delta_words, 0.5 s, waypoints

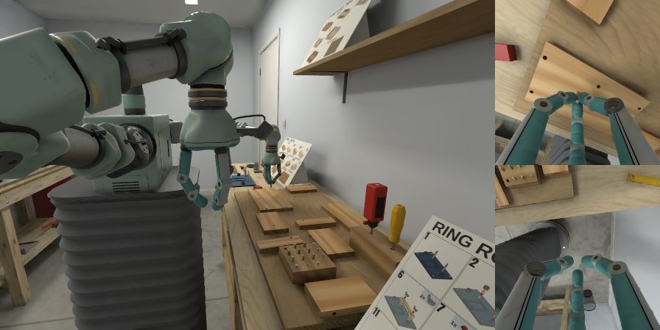R -60 148 385, 0 100 0, -46 0 -89, 16, tips 0 -16 147, 14 8 146, -14 8 146. L 116 353 1165, 0 100 0, 94 0 -33, 4, tips 0 10 147, 9 -5 147, -9 -5 147. Base. Camera 462, 0 22 97, 100 1 0

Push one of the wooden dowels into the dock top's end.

R right 0 open 1t500500500i500500500m500500500 L right 1 down 23 away 88 tipaway 0 close 4t500498499i497502498m504502499 B500500500
